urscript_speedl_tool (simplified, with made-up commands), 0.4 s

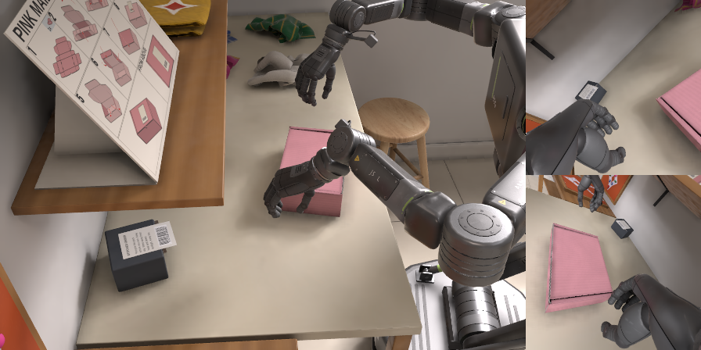R 129 806 1224, 0 100 0, -77 0 -64, 30, tips 15 25 124, 21 69 125, 4 69 125, -13 70 122, -27 72 109. L 37 826 834, -7 100 1, 98 7 -18, 30, tips 15 -24 124, 21 -69 126, 4 -69 125, -12 -70 122, -27 -72 109. Base. Camera 1750, -2 66 75, 100 2 0

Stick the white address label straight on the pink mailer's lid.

right: speedl(in_tool([0.000, 0.000, 0.000, 0.00, 0.00, 0.00]), a=5)
right: rq_move(177)
right: set_thumb([0.000, 0.000, 0.000])
right: set_index([0.000, 0.000, 0.000])
right: set_middle([0.000, 0.000, 0.000])
right: set_ring([0.000, 0.000, 0.000])
right: set_little([0.000, 0.000, 0.000])
left: speedl(in_tool([-0.007, -0.030, 0.006, 0.11, -0.04, -0.06]), a=5)
left: rq_move(177)
left: set_thumb([0.000, 0.000, 0.000])
left: set_index([0.000, 0.000, 0.000])
left: set_middle([0.000, 0.000, 0.000])
left: set_ring([0.000, 0.000, 0.000])
left: set_little([0.000, 0.000, 0.000])
set_base([0.000, 0.000, 0.000])
